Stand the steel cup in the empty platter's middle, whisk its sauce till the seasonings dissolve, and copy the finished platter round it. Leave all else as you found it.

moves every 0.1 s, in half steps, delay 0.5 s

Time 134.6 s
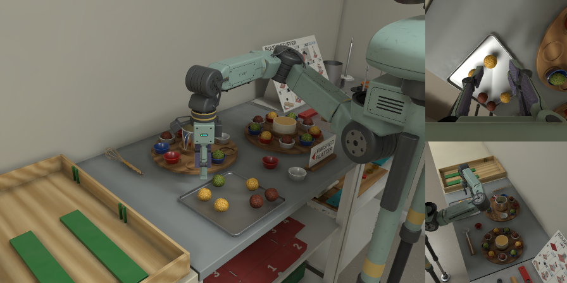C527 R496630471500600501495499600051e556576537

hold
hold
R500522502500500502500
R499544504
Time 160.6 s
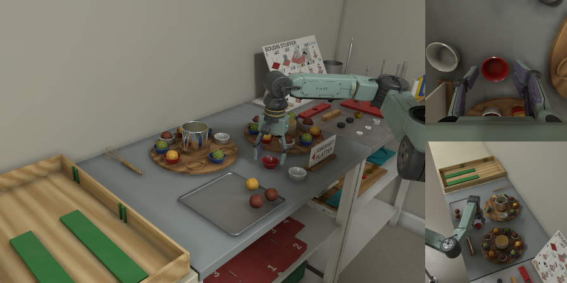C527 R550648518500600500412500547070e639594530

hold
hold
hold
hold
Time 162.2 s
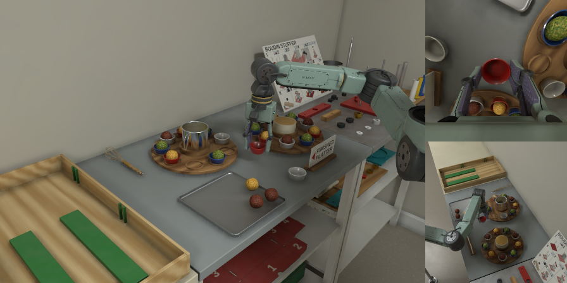C527 R540639523500600500408500540054e626589530

R485510509
hold
hold
hold
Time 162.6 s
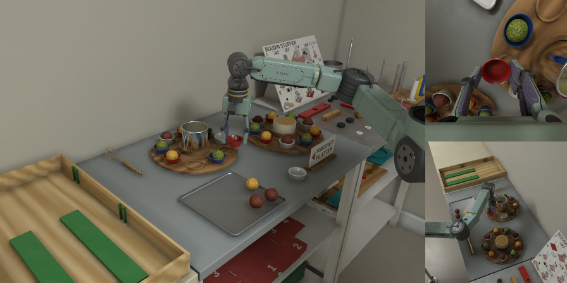C527 R520637533500600499403501526054e609589528

R499516498501500502500
R499530498
R500532498
R500526500
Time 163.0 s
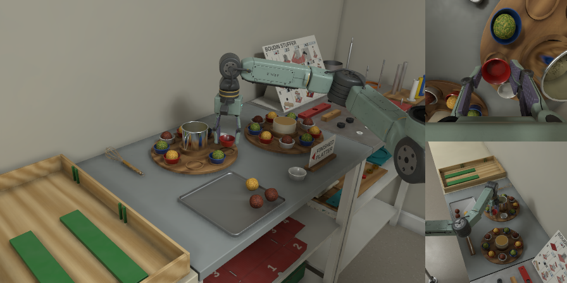C527 R515639535500600500403501523054e604590527

R500516500e500516502
R500508500500500500510
hold
hold
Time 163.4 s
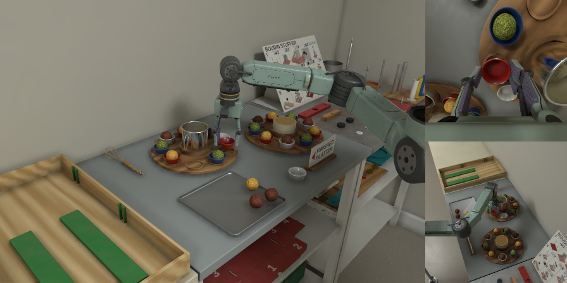C527 R515642535499600500403499523054e605591528

hold
hold
hold
hold
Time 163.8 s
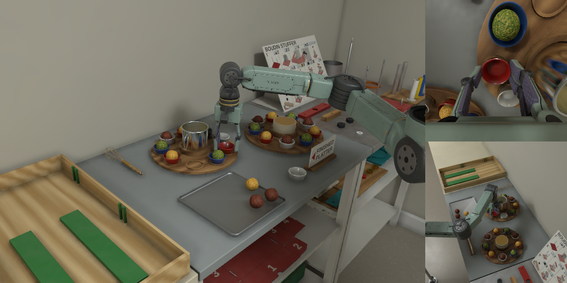C527 R515645535499600500403499523054e605594528

hold
R502496499
R510472492
R525448484500498500506
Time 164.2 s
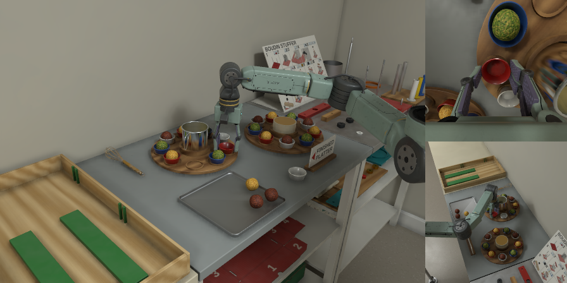C527 R515646535499600500403499523056e605594528

R556450465500492500500
R588470446500488498500
R607484434500484500500
R610490431498484500500
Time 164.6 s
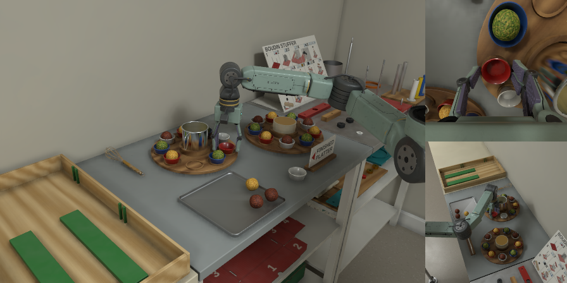C527 R515645535499600500403499523064e605594528

R610492433499484498500e602480495
R607494434499484498500e598468486
R600494437499486498500
R593496441497488497500
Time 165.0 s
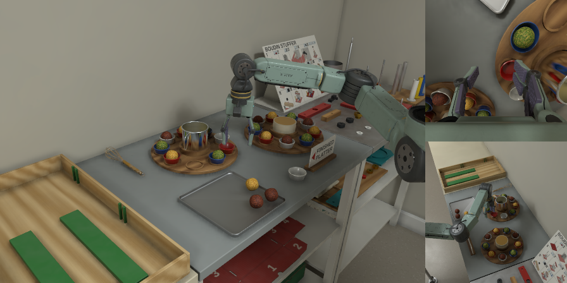C527 R523637529499600501402499519070e616590529

R579498450496490499500
R566500459498490500500
R542504473
R520506486
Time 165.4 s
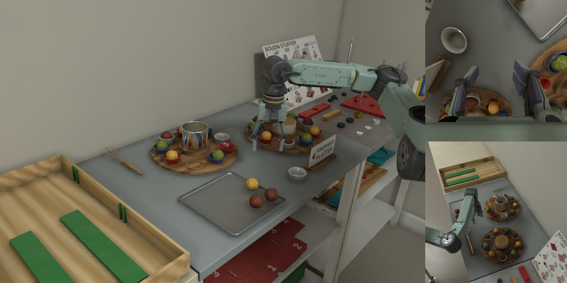C527 R546635515499600502400499507070e638586529

hold
hold
hold
R502522499499500498500
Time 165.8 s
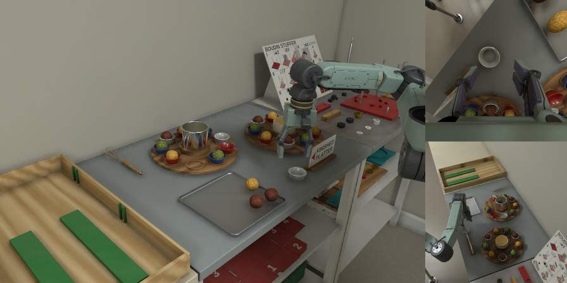C527 R566634503498600501400498498070e653586525

R505542497
R503550497499500498500
R503546497
R502540499
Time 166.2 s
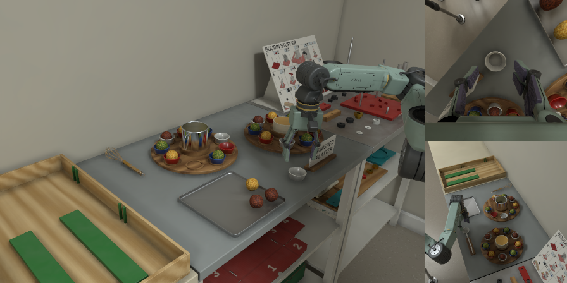C527 R569634501499600501400499497070e655587525

R500532500
R500520500
R500512500500500500483
R500506500
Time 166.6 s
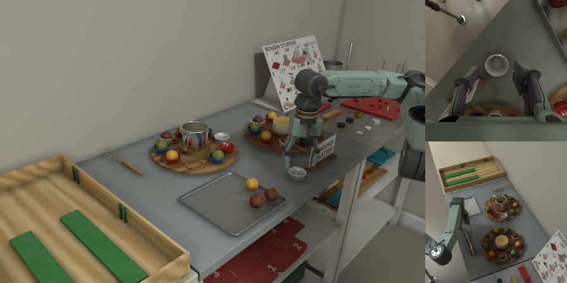C527 R569641501501600500400501497070e655590525

R500502500
hold
hold
hold
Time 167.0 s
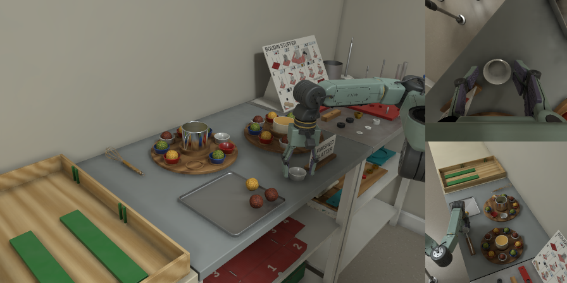C527 R569648501501600500400501497070e656593525

R500496500
R496474501500498500500
R485452502500494500500
R451444506500482500500
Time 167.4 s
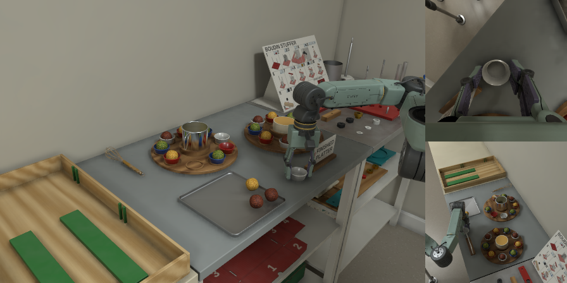C527 R569649501501600500400501497055e656594526

R415450512500468500500
R385462514498458500500
R375474514500454500500
R370480515500452502500
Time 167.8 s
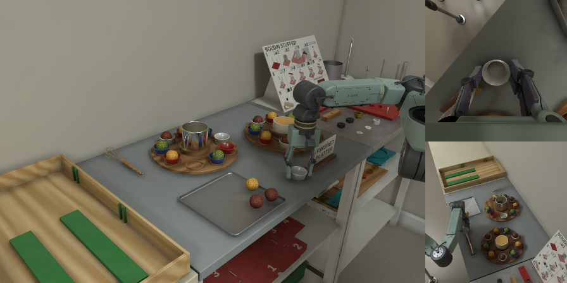C527 R569647501501600500400501497054e655593525

R366482516500450502500
R368484518501450502500
R370486517501452502500
R374490516501452502500
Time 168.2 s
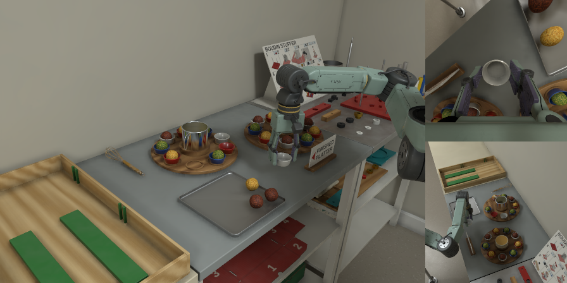C527 R553637503501600499403501476054e638588529

R378498517501454502500
R395510515501462502500
R408520512501466502500
R429532511501472502500
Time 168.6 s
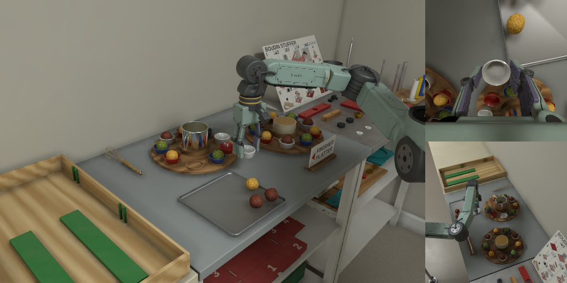C527 R526632506502600499417501444054e611587528

R448538510501480502500
R471532507501490502500
R489520503
hold
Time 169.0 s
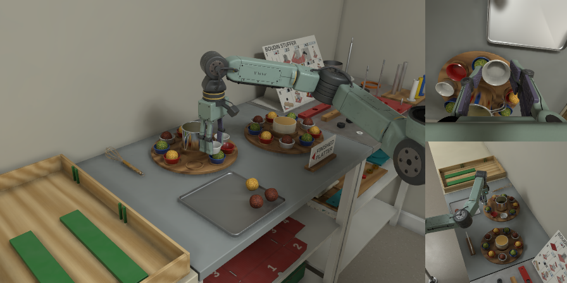C527 R500632509502600498440500420054e588587521

hold
hold
hold
hold
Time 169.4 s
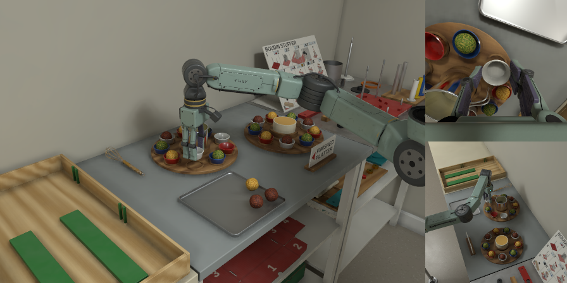C527 R489638510502600499452499412054e577590515

R502516499502498500500
R504530499501498502500
R502532499
R502522500
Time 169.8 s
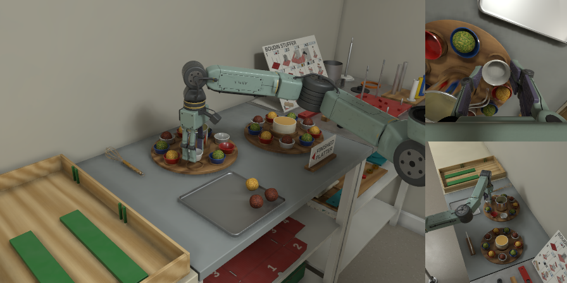C527 R489639510501600499452500412054e578591516

R500514500
R500508500500500500510
hold
hold
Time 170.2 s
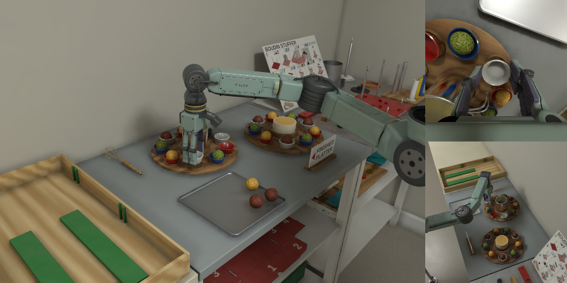C527 R489641510500600500453500412054e579592517

hold
R500494500
R502468499
R508442494500504500500
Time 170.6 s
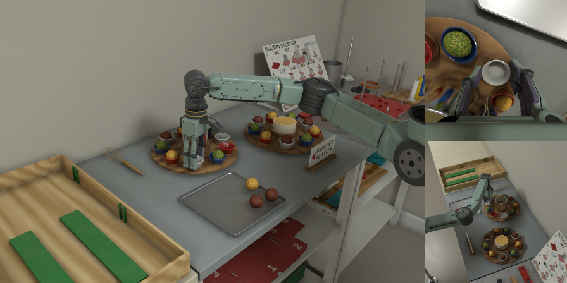C527 R489646510500600500453500412056e579594517

R530432479502512500500
R555438462500520500486
R576462451500526500500
R586486443499530498500
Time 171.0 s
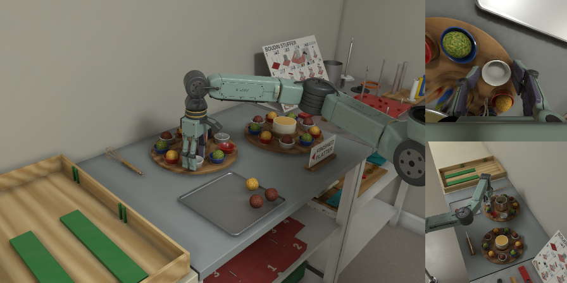C527 R489645510500600500453500412064e579594517

R589498440499532498500
R589500440499534498500
R587502441498532500500
R582502444498530500500
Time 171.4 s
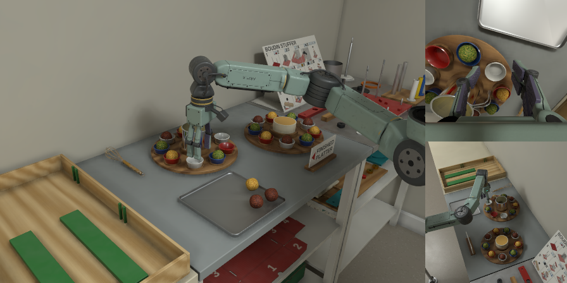C527 R495633506499600501446500416064e584587519

R575504449499528498500
R565506456499524498500
R540506473499514498500
R519506488
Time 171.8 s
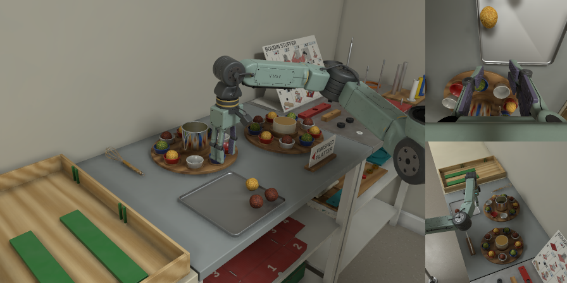C527 R514631494499600501429500430050e598585524

R505504495
hold
hold
hold
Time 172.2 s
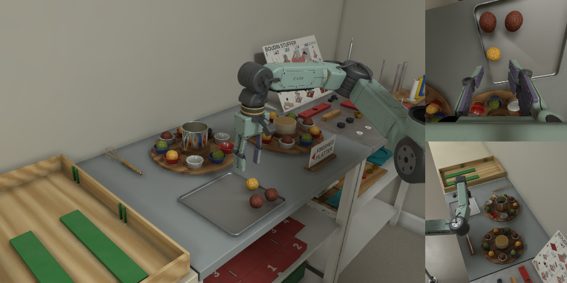C527 R529632483499600501416500445050e608583527

R500522500
R498544500498500500500
R498552500
R498548500e499532506
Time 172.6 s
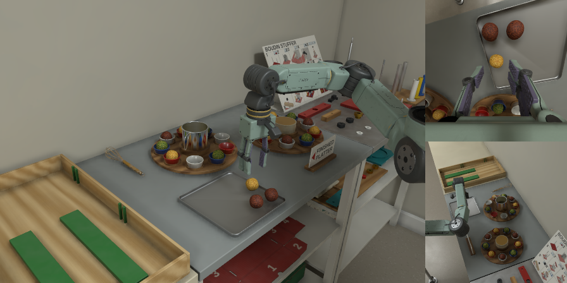C527 R532632482500600501415500447050e609583527

R500540500
R500530500
R500520500
R500512500500500502483
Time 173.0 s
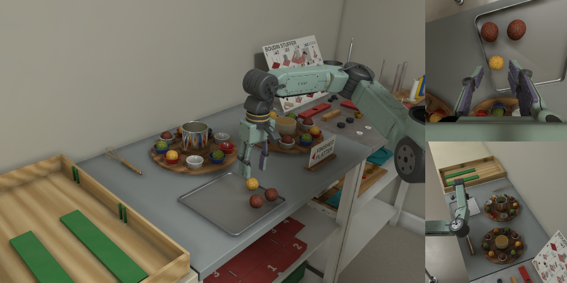C527 R532637482500600500415500447050e609585527

R500506500
R500502500500500500500
hold
hold
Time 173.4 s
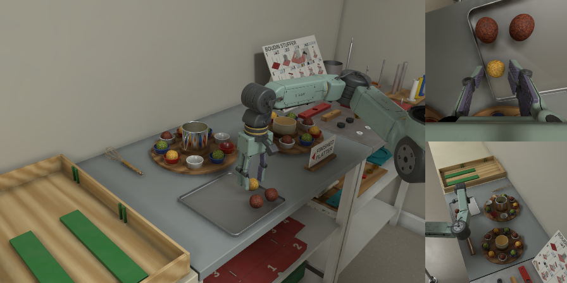C527 R531645482501600500415500447050e608591528

hold
R500496502
R499474506
R496450516500504500500
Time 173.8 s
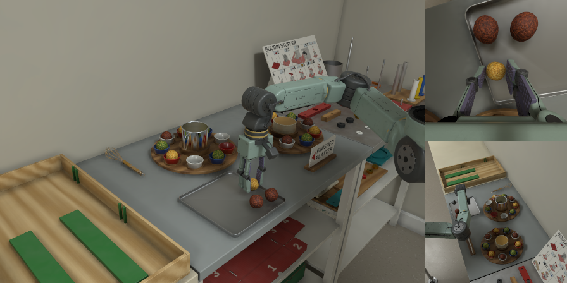C527 R531647482500600499415499447041e609592529

R486442546500514500500
R475446582500524500500
R466458611500532500500
R462470620500534500500
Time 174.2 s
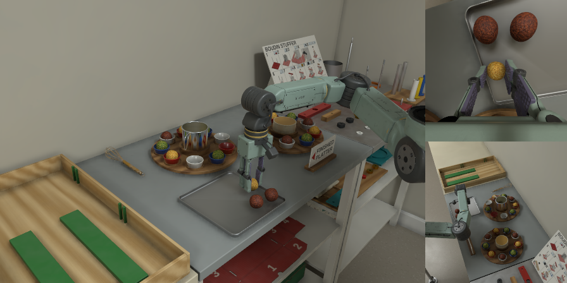C527 R531647482500600499415500447035e609592528

R463478621502534500500
R464482619502534500500
R468492603502530500500
R471500592502526500500
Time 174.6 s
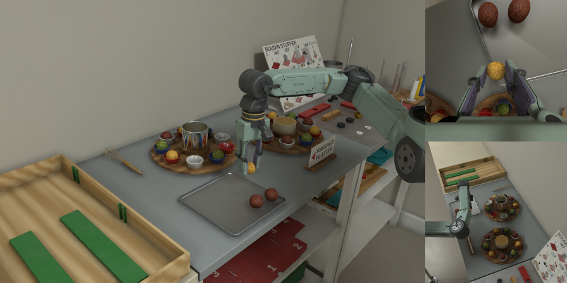C527 R529636491500600499410500455035e610586528

R477510577502520500500
R481518559502516500500
R489520534502510500500
R495516513
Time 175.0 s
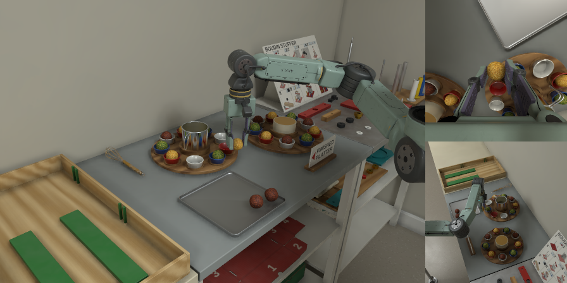C527 R522631514500600499403500476035e609584527

hold
hold
R500500500
hold
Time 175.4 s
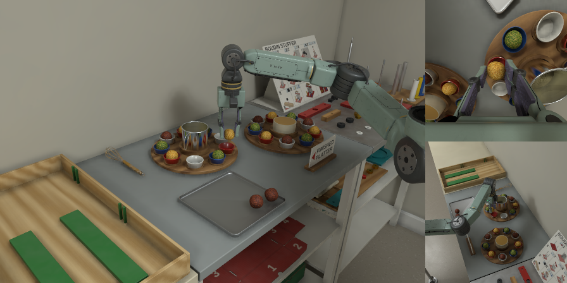C527 R516632533500600499400500495035e605585526

R500504500
R498520500
R498536501
R498538501
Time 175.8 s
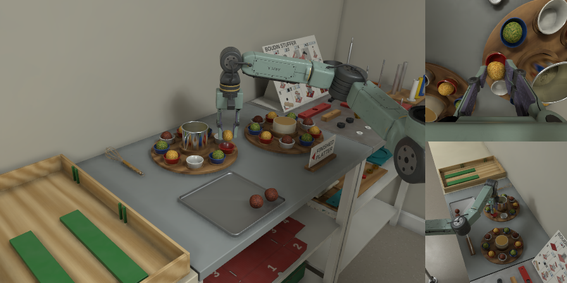C527 R515634535500600499400500497035e604586526

R500530502
R500518500502500500500
R500508500502500500512
hold
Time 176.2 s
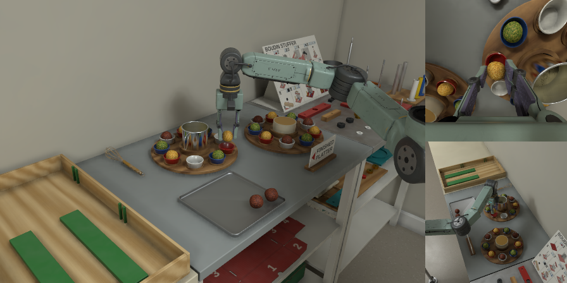C527 R515635535500600500400500497035e604587527

hold
R500502500
R500498498
R504474491500504500500
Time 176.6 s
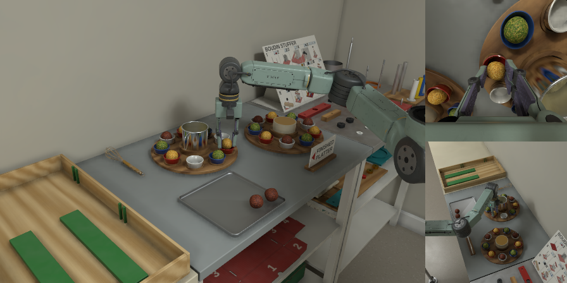C527 R515642535500600500400500497035e604590527

R510450476500508500503
R525452442500520500500
R539470411500530500500
R550484393498536500500
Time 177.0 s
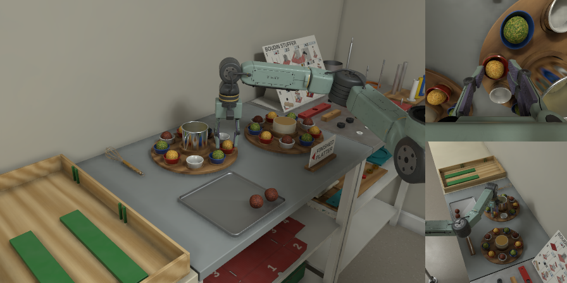C527 R515642535500600500400500497047e604590527

R552492385498540500500
R552496385498540500500
R552498385499540498500
R551496387499538498500
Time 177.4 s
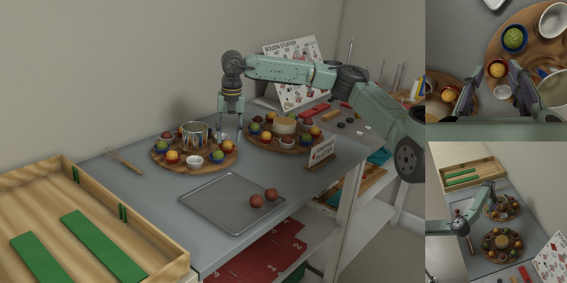C527 R517635529500600500400500504051e607586527

R549496388498538500500
R545496396498536500500
R540498407498532500500
R535500420496528499500
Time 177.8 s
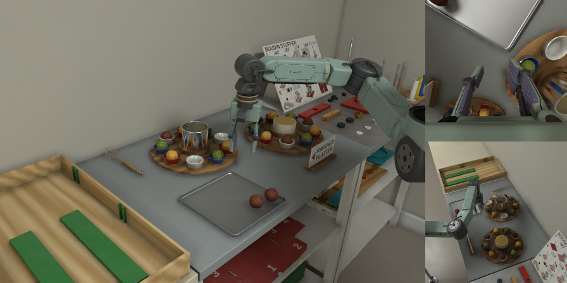C527 R528632506499600501405499531050e615581528

R530502431496524499500
R519504455498514500500
R510506478
hold
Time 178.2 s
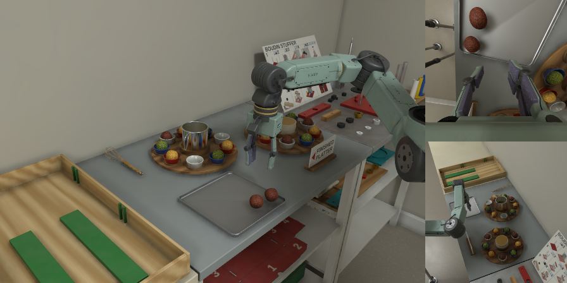C527 R537632486500600501415499553050e617575526

hold
hold
R499522498
R499544498
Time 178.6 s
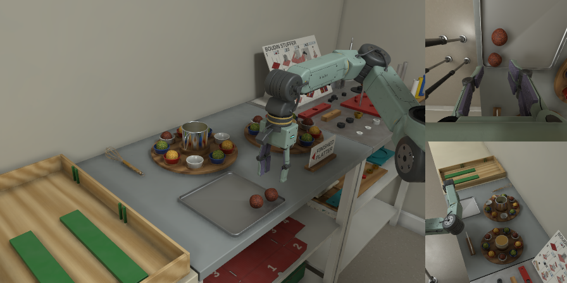C527 R544632470500600501426500568050e616571524

R498552500
R498546501
R498538500e494526509
R500532498e496522507
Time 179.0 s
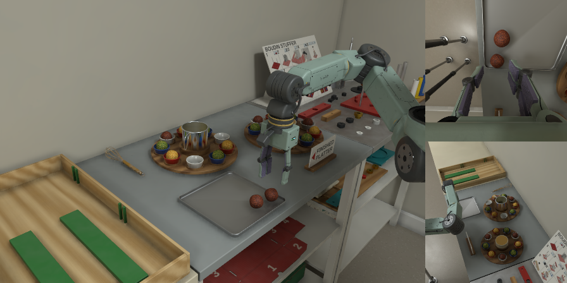C527 R545632468500600500427500568050e616571524

R500520500
R500512500500500500483
R500504500
R500502500
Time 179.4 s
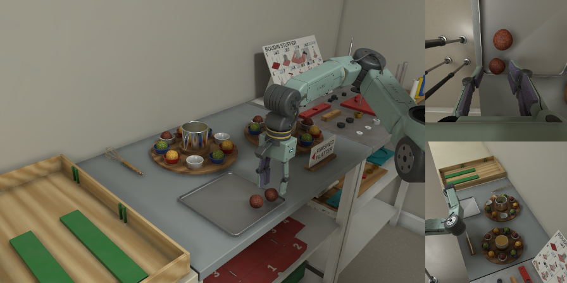C527 R544642468500600500427500568050e614574525

hold
hold
hold
R500496500
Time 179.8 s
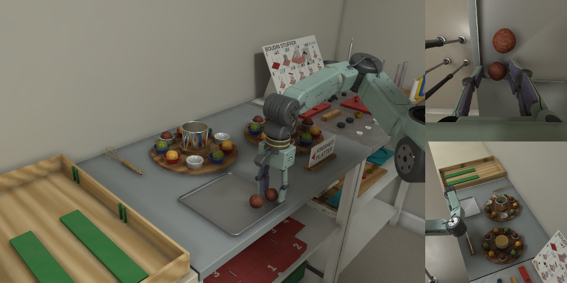C527 R544647468500600500427500568050e613578526

R499476504
R495454513
R483448541
R471452573
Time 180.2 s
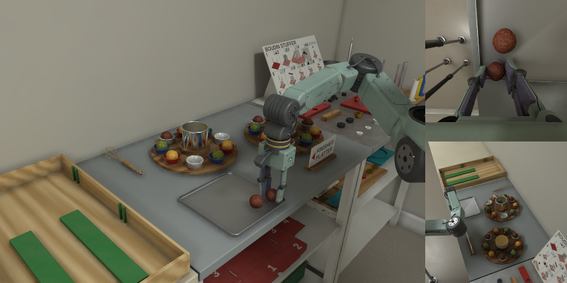C527 R544647468500600500427500568036e613578526

R463466598
R457476613
R456486619
R453486622
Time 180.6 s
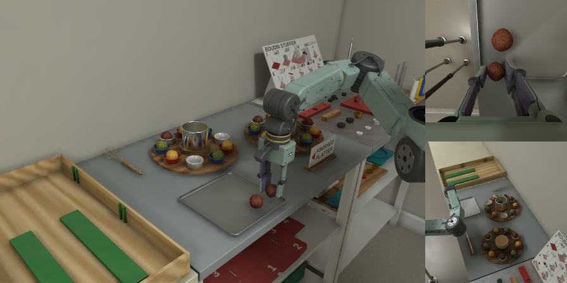C527 R544642469500600500427500568035e614576526

R454486618
R453486620
R454490618
R453492620
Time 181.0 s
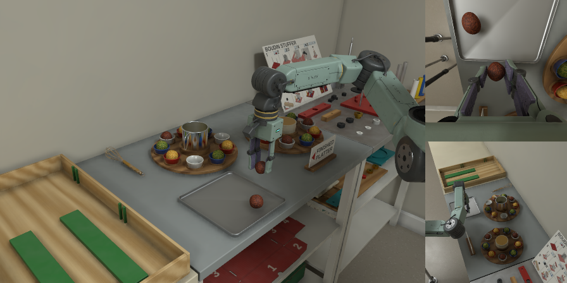C527 R536634488500600499427501568035e618576526

R457496615
R459498605502500500500
R462502594
R467506582
